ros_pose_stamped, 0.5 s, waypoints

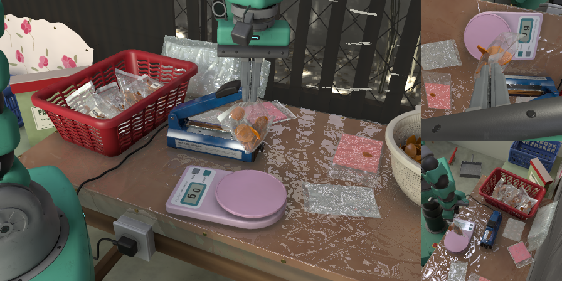R 451 78 264, -1 1 -100, -92 38 1, 2. Camera 178 -503 584, 27 79 -54, 94 -33 -1
pose: {position: {x: 0.4512, y: 0.0783, z: 0.2638}, orientation: {x: 0.556, y: -0.831, z: -0.006, w: 0.001}}
gripper: {position: 0.0018}

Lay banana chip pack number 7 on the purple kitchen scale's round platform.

pose: {position: {x: 0.4628, y: 0.0689, z: 0.2363}, orientation: {x: 0.546, y: -0.838, z: 0.000, w: 0.001}}
gripper: {position: 0.0041}
